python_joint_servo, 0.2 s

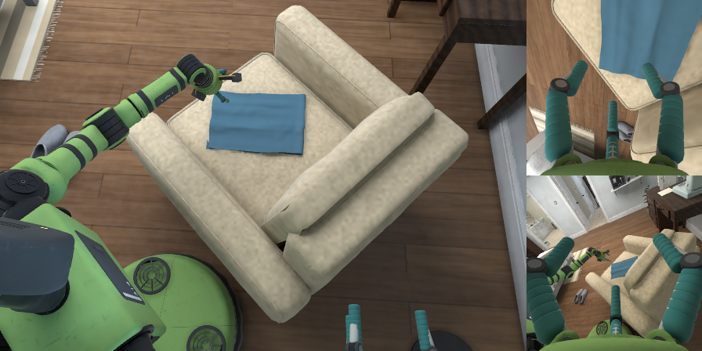R joints 44 56 36 108 -70 92 -15, 390 -345 1218, 68 73 -7, 73 -67 15, 102. L joints 47 29 -28 49 -146 65 -14, 657 386 650, 41 9 -91, -22 -96 -19, 77. Torso joints 596. Camera 257 -273 1782, 25 28 -93, 75 -66 0
right.servo_j([0.776, 0.978, 0.630, 1.893, -1.221, 1.610, -0.255])
right.gripper.move(0.102)
left.servo_j([0.819, 0.498, -0.480, 0.850, -2.556, 1.128, -0.246])
left.gripper.move(0.077)
torso.move(0.596)

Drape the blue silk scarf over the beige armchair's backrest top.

right.servo_j([0.777, 0.980, 0.630, 1.893, -1.219, 1.610, -0.254])
left.servo_j([0.892, 0.464, -0.577, 0.683, -2.525, 1.042, -0.240])
